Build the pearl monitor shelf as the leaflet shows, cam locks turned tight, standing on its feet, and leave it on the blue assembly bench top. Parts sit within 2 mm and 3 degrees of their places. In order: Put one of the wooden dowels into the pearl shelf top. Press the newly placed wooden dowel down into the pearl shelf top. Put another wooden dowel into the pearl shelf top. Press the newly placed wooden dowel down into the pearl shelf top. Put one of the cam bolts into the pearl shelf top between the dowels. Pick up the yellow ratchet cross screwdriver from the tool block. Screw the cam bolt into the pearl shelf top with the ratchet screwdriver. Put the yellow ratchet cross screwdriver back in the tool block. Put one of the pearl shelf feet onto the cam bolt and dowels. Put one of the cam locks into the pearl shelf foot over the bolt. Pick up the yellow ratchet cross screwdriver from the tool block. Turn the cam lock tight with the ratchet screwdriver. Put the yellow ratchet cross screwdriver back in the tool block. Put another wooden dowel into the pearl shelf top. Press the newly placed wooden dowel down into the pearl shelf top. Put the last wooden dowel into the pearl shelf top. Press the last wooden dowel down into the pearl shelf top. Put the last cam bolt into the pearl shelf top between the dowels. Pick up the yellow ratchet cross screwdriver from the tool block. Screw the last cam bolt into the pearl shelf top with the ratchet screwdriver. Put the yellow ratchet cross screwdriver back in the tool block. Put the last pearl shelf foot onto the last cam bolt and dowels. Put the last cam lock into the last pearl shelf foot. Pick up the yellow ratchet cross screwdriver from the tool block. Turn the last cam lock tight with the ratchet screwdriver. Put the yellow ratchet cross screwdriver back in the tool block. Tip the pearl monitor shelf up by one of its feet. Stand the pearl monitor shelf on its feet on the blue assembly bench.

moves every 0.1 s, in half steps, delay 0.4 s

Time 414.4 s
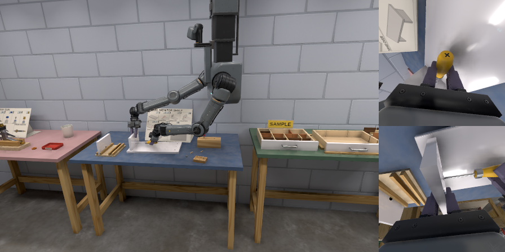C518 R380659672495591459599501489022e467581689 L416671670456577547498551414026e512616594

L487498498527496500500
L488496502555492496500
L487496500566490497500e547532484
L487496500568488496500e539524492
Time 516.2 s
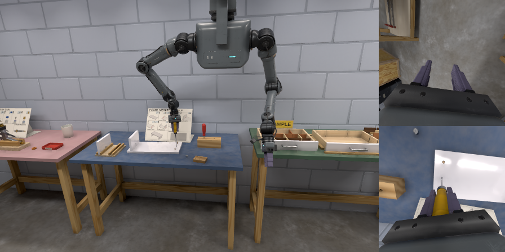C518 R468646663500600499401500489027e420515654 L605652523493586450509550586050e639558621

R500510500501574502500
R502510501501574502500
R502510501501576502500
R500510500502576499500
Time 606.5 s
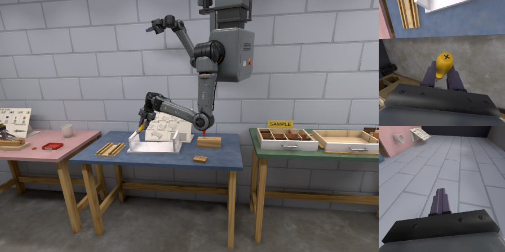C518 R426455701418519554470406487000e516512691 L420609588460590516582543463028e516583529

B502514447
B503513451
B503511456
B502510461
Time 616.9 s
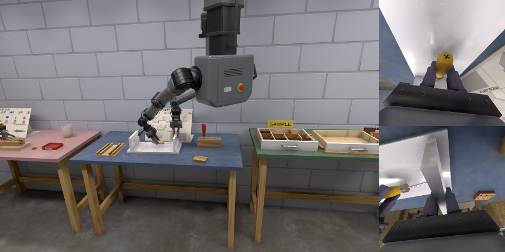C518 R468659662496591458599499488022e531560662 L431670666549587503512490599028e448571611

L510500499e513508502
Le504502501
hold
hold
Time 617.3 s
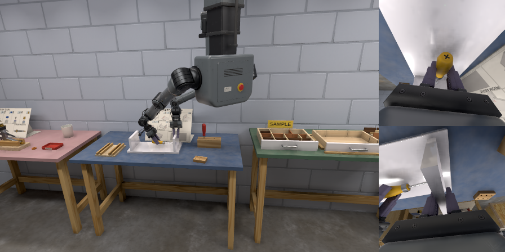C518 R468659662496591458599499488022e531560662 L432670666549587503512490599028e451572612

L511500503522502496500e534534496
L518502503544506493500e564560489
L521502502553506490500e566562482
L521504502561506488500
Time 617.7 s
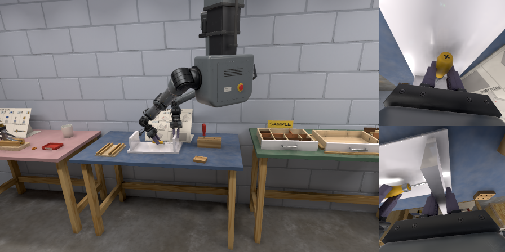C518 R468659662496591458599499488022e531560662 L433670666548588503512490599028e452573612

L521504500567508486500
L519504501567508488500
L519502501567508488500
L520502503568510490500
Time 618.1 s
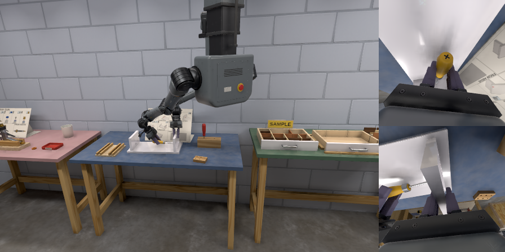C518 R468659662496591458599499489022e531560663 L433670667551583525514464592028e462583610

L520502503556510492500
L520502503530506495500
L520504503495502497500
L519506501461500501500
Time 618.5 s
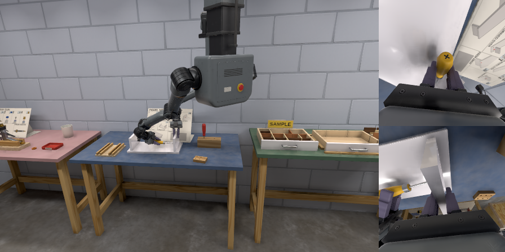C518 R468659662496591458599499489022e531560663 L433670667558557558514423562028e466588606

L519506501440496503500
L520506503433496506500
L520506503432496504500
L519506501432494504500
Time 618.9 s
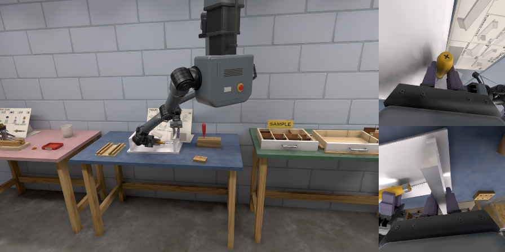C518 R468659662496591458599499489022e531560663 L433669667560542568513411544027e461589604

L518506499432492504500
L518506499436492502500e449448519
L518506497444494502500e448446515
L517506495468496499500e467464510
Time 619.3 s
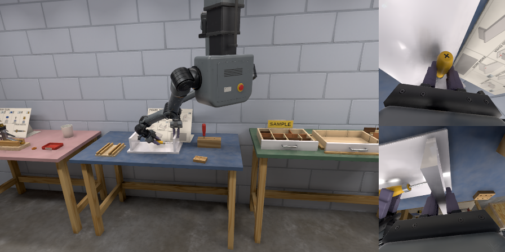C518 R468659662496591458599499489022e531560663 L433670667554573542515442580026e466587608

L518504497494498495500
L519504501525502493500
L520504503549506489500
L520504503559506487500
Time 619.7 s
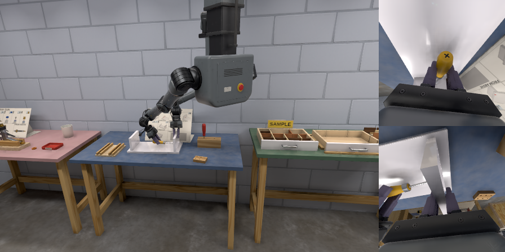C518 R468659662496591458599499489022e531560663 L433670667548588507513485598026e456576612

L519504501565506487500
L518502503567508488500
L517502501567508488500
L519502501568510490500
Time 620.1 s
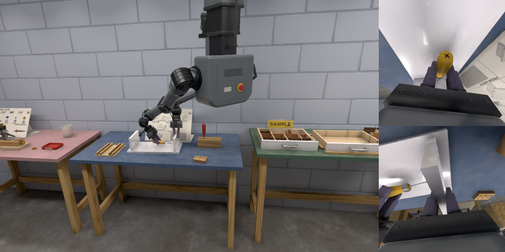C518 R468659662496591458599499489022e531560663 L433670667550585519514470594026e460580611

L519502501566510491500
L520502503546510493500
hold
hold
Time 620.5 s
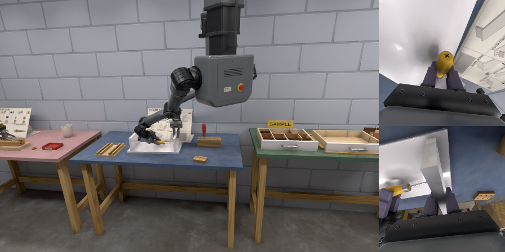C518 R468659662496591458599499489022e531560663 L433670667556562554514428568026e466588607

L519502501501504496500
hold
L519502501499504496500
L517504501478502496500
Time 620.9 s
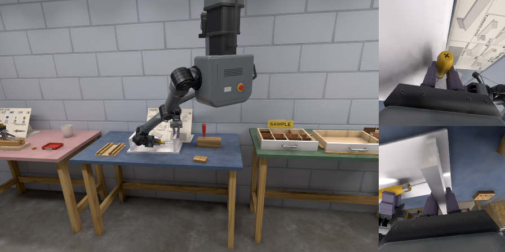C518 R468659662496591458599499489022e531560663 L433669667560540569514410540026e460589603

L516506499451500498500
L515504502435498501500
L515504500432496502500
L515504500432494502500
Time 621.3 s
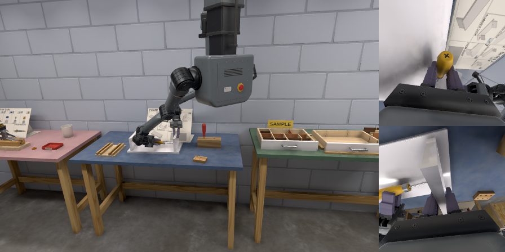C518 R468659662496591458599499489022e531560663 L433669667560540569514410540026e460589603

L515504500432492502500
L515504500436492502500
L514504498442492503500e448446515
L513502496454492501500e459456510
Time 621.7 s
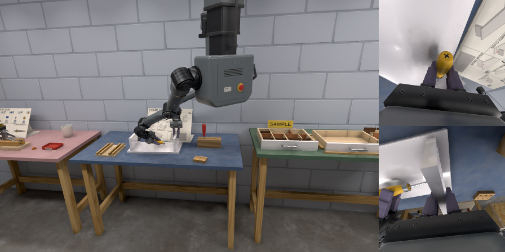C518 R468659662496591458599499489022e531560663 L433670667556568547515435575026e465587607

L513502496475494499500e480478504
L515502500501498496500
L516502504529504491500
L516502504547506490500
